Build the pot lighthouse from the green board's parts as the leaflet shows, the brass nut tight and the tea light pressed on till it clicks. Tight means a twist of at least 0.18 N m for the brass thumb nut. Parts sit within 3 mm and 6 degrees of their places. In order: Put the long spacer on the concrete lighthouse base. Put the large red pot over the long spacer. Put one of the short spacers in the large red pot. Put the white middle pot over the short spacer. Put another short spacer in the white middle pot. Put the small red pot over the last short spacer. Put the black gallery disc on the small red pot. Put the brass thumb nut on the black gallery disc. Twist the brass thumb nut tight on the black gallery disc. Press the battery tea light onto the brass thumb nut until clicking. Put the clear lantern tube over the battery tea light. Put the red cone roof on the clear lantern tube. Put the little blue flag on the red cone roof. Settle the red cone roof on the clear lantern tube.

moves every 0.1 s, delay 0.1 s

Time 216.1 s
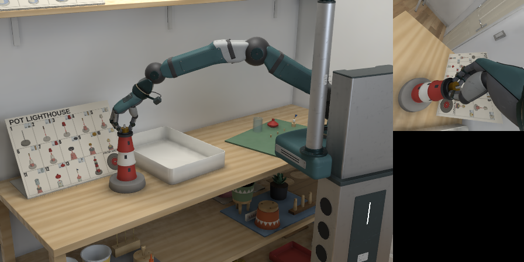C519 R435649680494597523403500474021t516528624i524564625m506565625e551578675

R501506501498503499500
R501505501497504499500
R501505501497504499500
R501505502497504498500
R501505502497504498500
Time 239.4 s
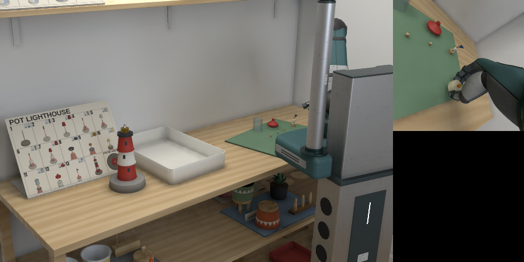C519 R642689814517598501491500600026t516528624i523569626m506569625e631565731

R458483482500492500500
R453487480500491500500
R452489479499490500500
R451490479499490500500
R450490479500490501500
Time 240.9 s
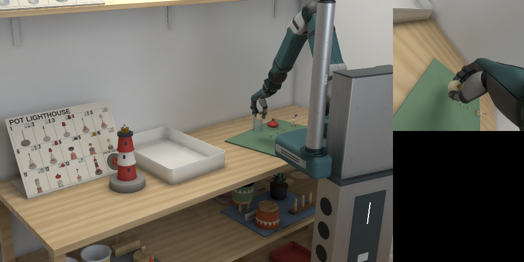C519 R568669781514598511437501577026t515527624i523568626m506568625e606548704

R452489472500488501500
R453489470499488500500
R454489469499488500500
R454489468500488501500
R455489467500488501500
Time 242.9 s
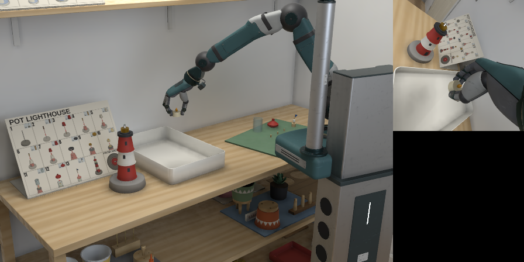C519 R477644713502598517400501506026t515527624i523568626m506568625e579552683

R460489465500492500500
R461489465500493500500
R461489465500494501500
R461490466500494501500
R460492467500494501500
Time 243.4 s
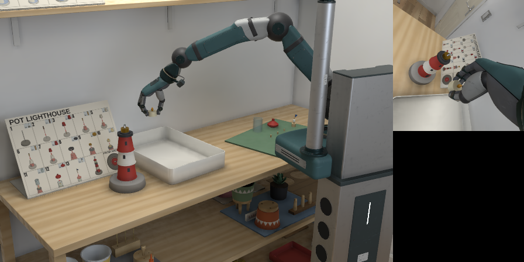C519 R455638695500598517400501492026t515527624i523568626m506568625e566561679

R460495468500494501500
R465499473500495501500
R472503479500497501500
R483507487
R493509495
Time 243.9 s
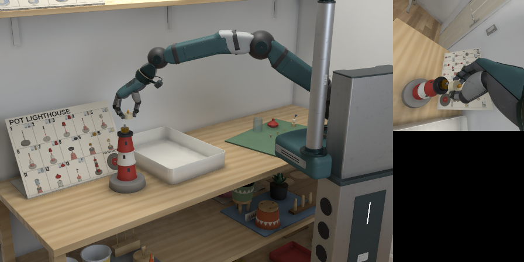C519 R436638681498598517401501483026t515527624i523568626m506568625e553576675

R499506498
R500502499500500500500
hold
hold
R501502500501499501500
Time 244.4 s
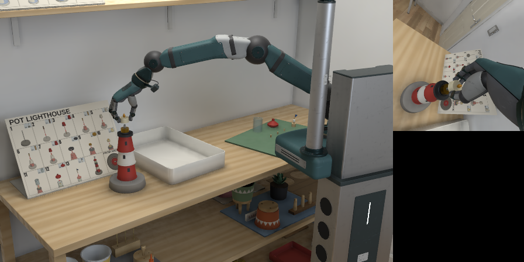C519 R435640680498599517401501483026t515527624i523568626m506568625e552577675

R501504500
R500504500501499500500
R500504500501498500500
R500505500
R501505500
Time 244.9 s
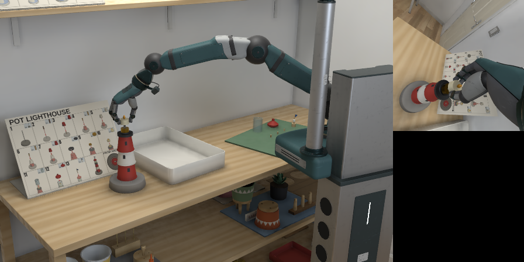C519 R435642680497598519402500481026t515527624i523568626m506568625e552577675

R500506500
R500507500
R500508500
R500510500
R500511501
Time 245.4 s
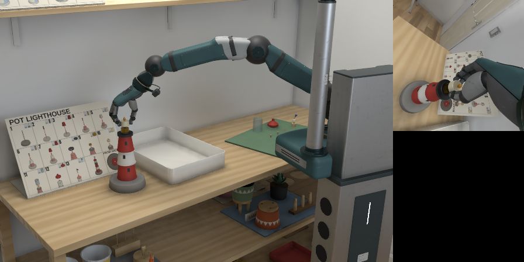C519 R435644680496598519402500481026t514527624i523568625m506568625e552577675

R500512501
hold
hold
hold
R500505500
R500502500
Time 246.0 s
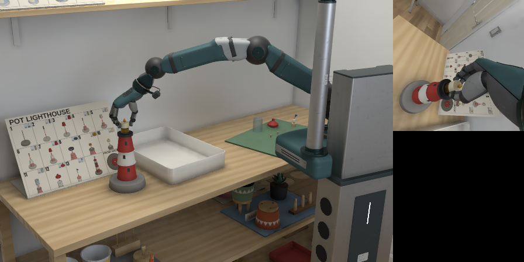C519 R435645680496598519402499481026t514527624i523567625m505568625e552577675

R500499501
R500497501
R500497500
hold
hold
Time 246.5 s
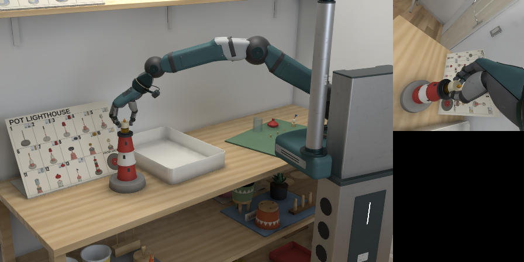C519 R435645680497598519402500481026t515527625i523568626m506568625e552577675

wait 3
Rt502518495i499491498m500491497
Rt500506499i500497499m500497499
Rt500499500i500501500m500501500
Rt500497500i500503500m500503500
Rt500496500i500505500m500505500
Rt500494500i500505500m500506500
Rt500496500i500503500m501502500
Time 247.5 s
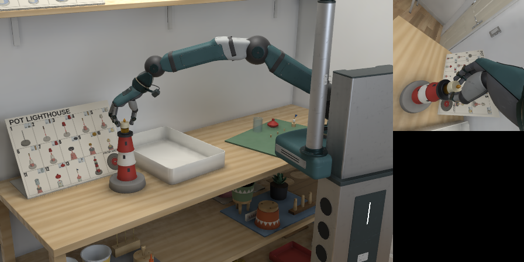C519 R435644680496598519402500481036t515522625i524573626m506573625e552577675

Rt500498500
R501500501i500499500
R501493501
R501485500
R503474500
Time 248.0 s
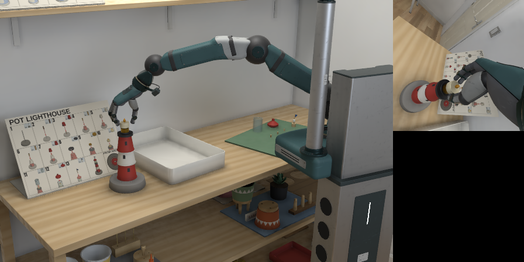C519 R436641680497598519402500481038t515520625i524573626m507573625e553576675

R507467500
R517470499
R526480499
R524487499
R516493500
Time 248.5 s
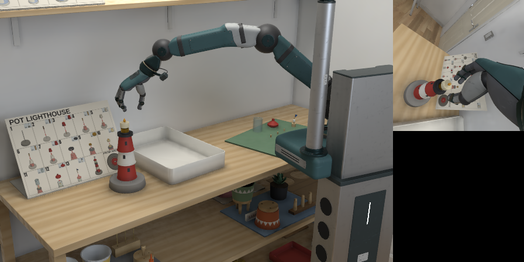C519 R444628680496598519402500481038t515520625i524573626m507573625e560567674

R507498500
hold
R501500500
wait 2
Rt500497500i499505501m499496498
Rt500487501i497516502m499483487
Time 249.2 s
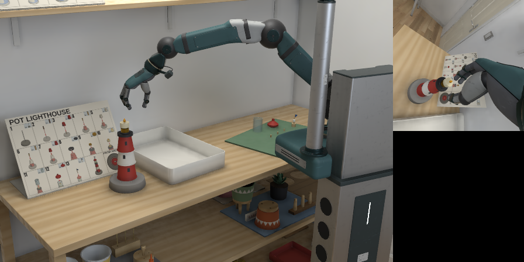C519 R447627680497598519402500481038t515520625i524574626m506573625e564563674

R500500500500500500500t500476500i496526500m499471467
Rt501475499i495526498m500476458
Rt501479497i494518496m501487463
Rm501498480
hold
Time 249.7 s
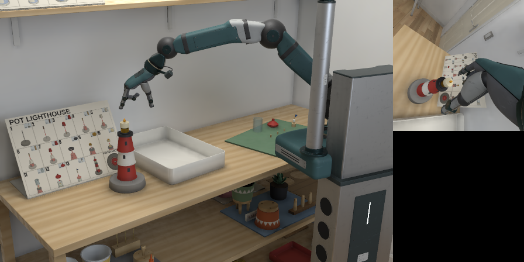C519 R447627680497598519402500481068t515490624i516604625m506543577e564563674

Rm500500497
hold
R503500503t500517501i500487501
R507502508
R512504515501501500500t500515501i500488501
R518506522502502500500i500490500
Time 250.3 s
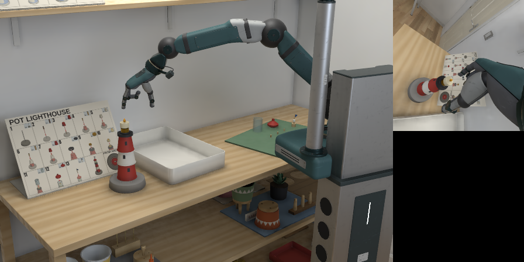C519 R449628682497598519402500481050t515503624i516592626m506543574e566561675

R525508529502502500500t500506500i500495500
R530510535503503501500
R533511539503504501500t500501500i500501500
R533511540503504500500t500506500i500494500m500500499
R533512540503504500500t500501500i500497500m500500501
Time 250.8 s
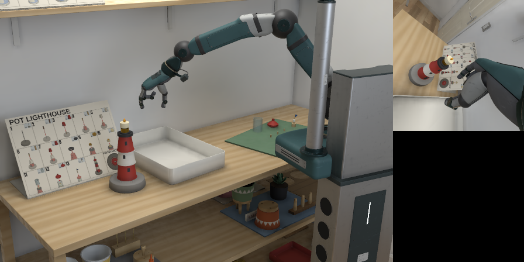C519 R464633699496597524401500487041t516509624i515586626m506543574e577553680

R533512540503504500500t500508500i500492500m500500499
R534511540503505499500t500499500i500501500m500500501
R533511541503505499500
R533512541503505500500
R533512541503506500500
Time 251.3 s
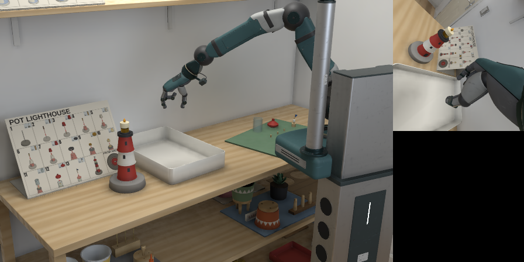C519 R482640720499595530400500496037t516511624i515583626m506543575e587548684

R534512541503506500500
R534512541504506499500
R534512541503506499500
R534512541503507499500
R534511541504507500500
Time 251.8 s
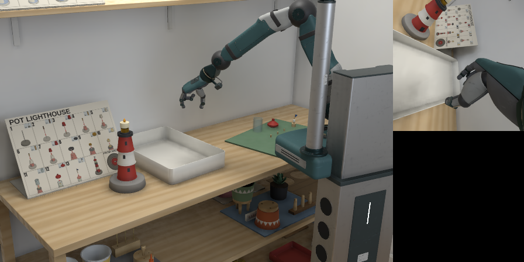C519 R498646739502594535400500506038t516511624i516583626m506543575e591547688

R534511541504507500500
R534512541503507499500
R534512541503507499500
R535512541503507499500
R535512541504507499500
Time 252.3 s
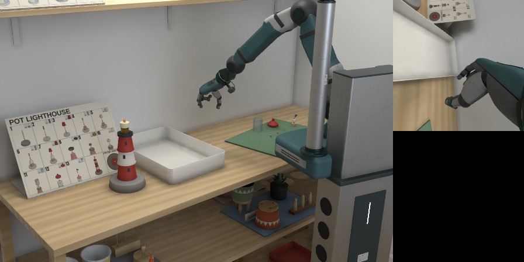C519 R518653763509591540402500521038t516511624i516583626m506543575e595548695

R534512541504507499500
R534512541503508499500
R534512541503508499500
R534511541504507499500
R535511540504507499500
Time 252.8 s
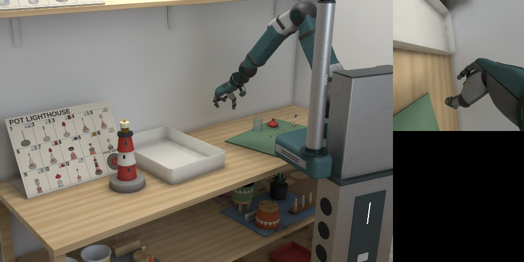C519 R536660784516589543406500534038t516511624i516583626m506543575e596551705

R535512540503507499500
R534512541503507498500
R534512541503507498500
R534512540503507499500
R534512539503506499500
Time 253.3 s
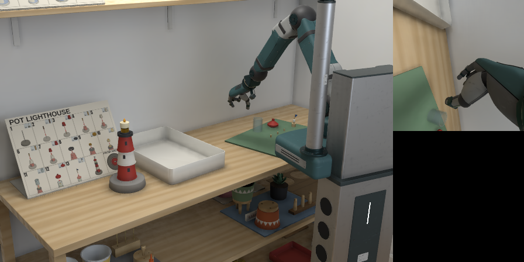C519 R555666806524586545412500547038t516511624i516583626m506543575e599557717

R534513539503506498500
R532517538503505498500
R526522531503504499500
R518527521502503500500
R511525513501502500500
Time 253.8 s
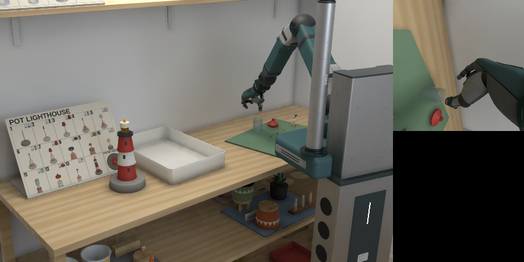C519 R571676824531583546417500555038t516511624i516583626m506543575e601567730

R506518507
R503510503500501500500
R501504501
hold
hold
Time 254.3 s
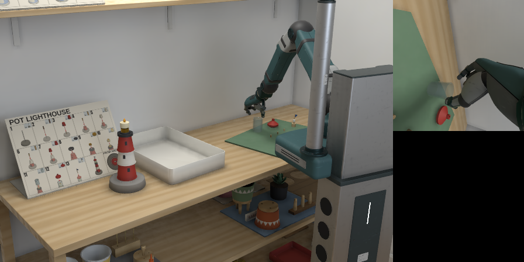C519 R573683827532583546418500557038t516511624i516583626m506543575e601571734

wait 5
R501506502
R503512504
R505516506500501500500
R505517506
R504514506500501500500
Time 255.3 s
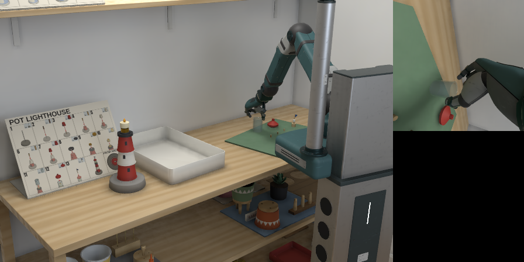C519 R575688829532583545418500558038t516511624i516583626m506543575e601576737

R504510505
R502505503
R501502500
hold
Rt500505500i500496500
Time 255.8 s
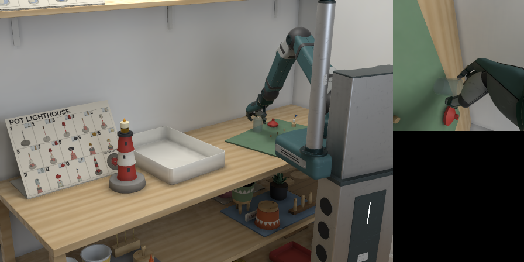C519 R576692830533583545419501558038t516511624i516583626m506543575e601578739

hold
Ri500496500
Rt500504500i500495500
Ri500495500
Rt500503500i500495500
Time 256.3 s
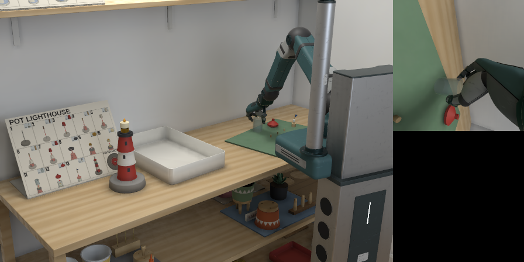C519 R576692830533583545419501558030t516516624i516578626m506543575e601578739

Rt500499500i500499500
Rt500504499i500496499m500500499
Rt500508499i500492499m500500497
Rt500510499i500491499
Rt500510499i500491499m500500497
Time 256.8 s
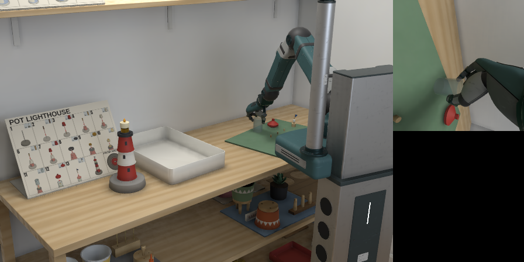C519 R576692830533583545419501558028t515517624i515575625m506543573e601578739

Rt500510499i501490499m500500497
Rm500500497
Rm500500497
Ri501490498m500500497
hold
Rm500500497
R500499500
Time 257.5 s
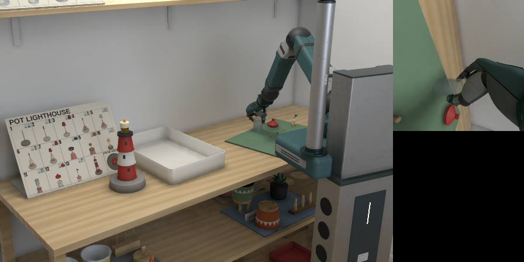C519 R576692830533583545419501558027t515517624i515575625m506544567e601578739

R500494500m500500497
R500489500
R500483500
R499477499m500501499
R494469494500499500500
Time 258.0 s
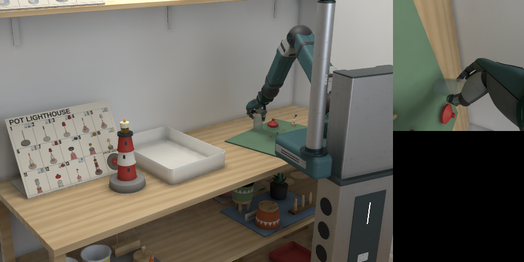C519 R576686830533583545419501558027t515517624i515575625m506544564e602573736

R487466486500497500500
R478471475500495500500
R470479466500493500500
R467484463500492500500
R466485462500492500500
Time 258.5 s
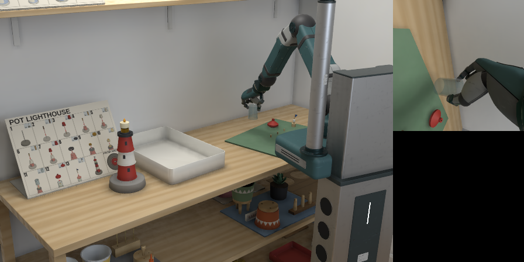C519 R565672818529583548414500551027t515517624i515575625m506545563e600561723

R465485462499491500500
R465486462499491500500
R465486462500491500500
R465485462500491500500
R465485461499490500500
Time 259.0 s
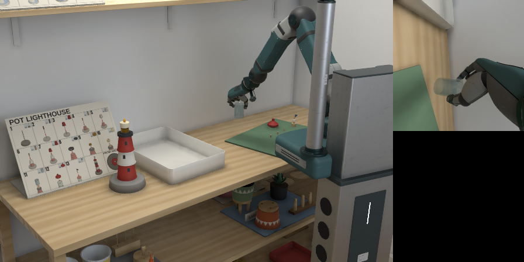C519 R548664800521583552407500537027t515517624i515575625m506545563e597555713

R465486461499490500500
R464486461500490500500
R464486461500490500500
R465485461499490500500
R465485461499490500500
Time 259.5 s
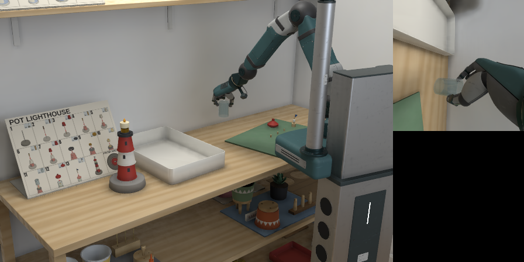C519 R527655778510583555401500517027t515517624i515575625m506545563e595549699

R464485461500490501500
R464486461500490501500
R465485461500490500500
R465485461499490500500
R465485460499490500500
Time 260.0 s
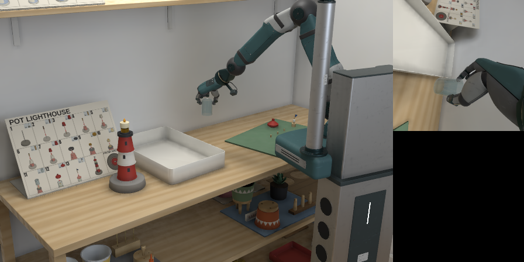C519 R508647758499583556400500498027t515517624i515575625m506545563e594547691

R465485460500490500500
R465485461500490500500
R465485461500490500500
R465485460500491501500
R465485460499491501500
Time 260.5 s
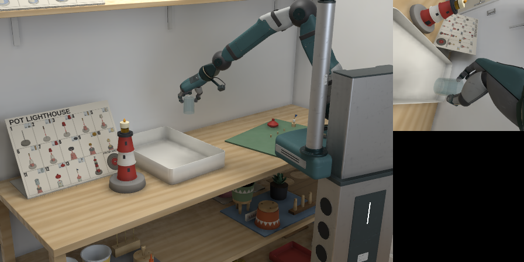C519 R489639737489583555402501479027t515517624i515575625m506545563e590547685

R465485460500491500500
R465486460500491500500
R466486460500492500500
R466485461500492501500
R466485461500492501500
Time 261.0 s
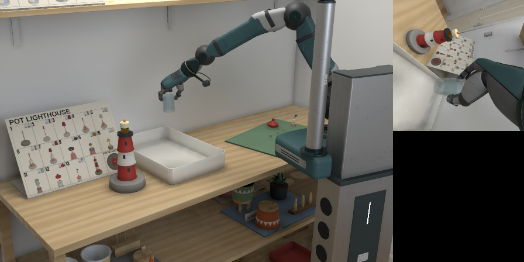C519 R472632719481583552406501465027t515517624i515575625m506545563e585549682

R466485461500492500500
R466485461500493500500
R468486462500493500500
R472488466500494501500
R477490472500495501500
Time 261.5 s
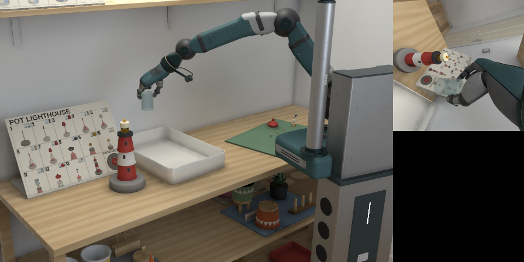C519 R451623697473583549413501451027t515517624i515575625m506545563e573556677

R484492480
R490495487500498501500
R495498493
hold
hold
